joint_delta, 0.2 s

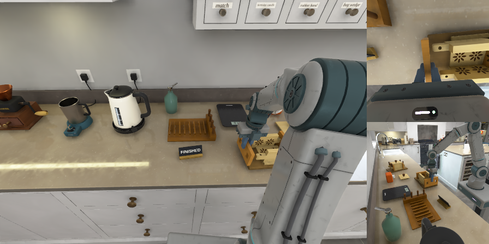R joints 13 17 2 113 -1 50 -19, 492 -85 84, -1 0 -100, 15 -99 0, 14. Torso joints 523. Base. Camera 8 156 623, 75 6 -65, 7 -100 0

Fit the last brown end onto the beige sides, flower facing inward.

R504503500506501487490486
